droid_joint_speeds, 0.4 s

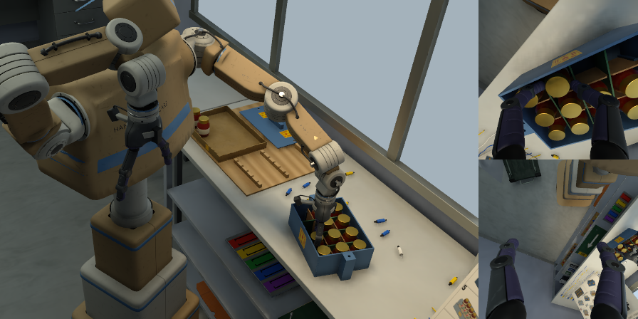R joints 152 32 -103 119 -83 55 85, 266 -223 510, 0 0 -100, 0 100 0, 126, tips 0 -74 146, 0 74 147. L joints 77 8 -122 31 -59 20 58, 497 274 80, 0 0 -100, -42 91 0, 40, tips 0 28 146, 0 -29 146. Torso joints 654. Base. Camera 868 -888 1222, -40 70 -59, 84 54 7

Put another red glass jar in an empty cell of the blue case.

[0.00, 0.00, 0.00, 0.00, 0.00, 0.00, 0.00, 0.00, 0.000, 0.000, 0.000, 0.000, 0.000, 0.000, 0.23, 0.48, 0.42, 0.89, -0.27, -0.48, 0.20, 0.63, 0.000, 0.010, 0.000, 0.000, -0.008, 0.000, 0.000, 0.000, 0.000, 0.000]
